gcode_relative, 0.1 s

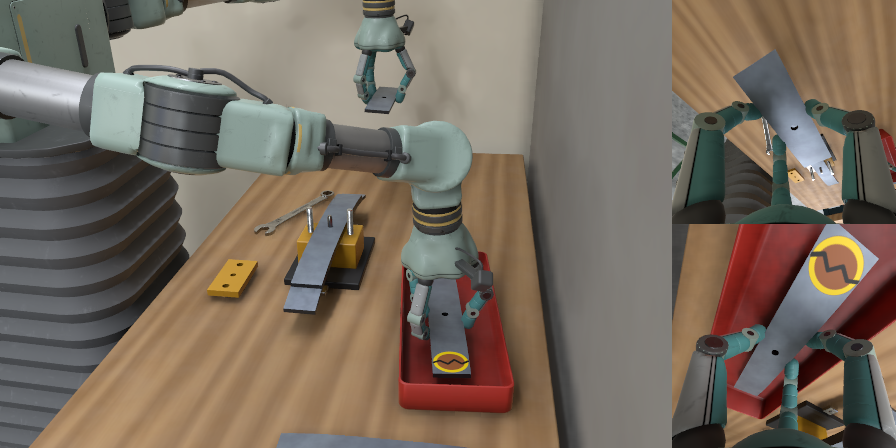R 660 -92 869, 6 8 -99, -99 -13 -7, 47, tips 0 -31 147, 22 23 144, -20 23 144. L 503 404 1039, 1 0 -100, 100 0 1, 49, tips 0 34 148, 27 -20 145, -22 -20 144. Base. Camera 698 -824 1368, -21 87 -44, 98 21 -4

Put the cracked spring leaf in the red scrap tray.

T1 G91 G1 X0.0 Y0.0 Z0.0 A0.0 B0.0 C0.0 S31.8
T2 G91 G1 X0.0 Y0.0 Z0.0 A0.0 B0.0 C0.0 S33.6
